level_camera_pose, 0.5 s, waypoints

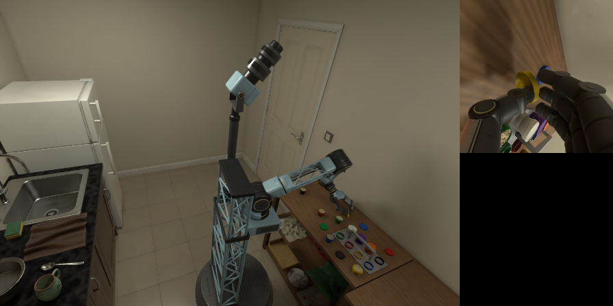R 978 1193 1193, 64 58 -50, 58 -79 -18, 3, tips 0 -13 175, 30 11 177, 0 13 178, -30 10 177. Base. Camera 1261, 4 53 85, 100 -7 0
R745798548564558450558421482003t500500500i500500500m500500500r500500500 B500500500

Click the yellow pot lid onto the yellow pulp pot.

R745800548563560450559422481000t500504499m500492497
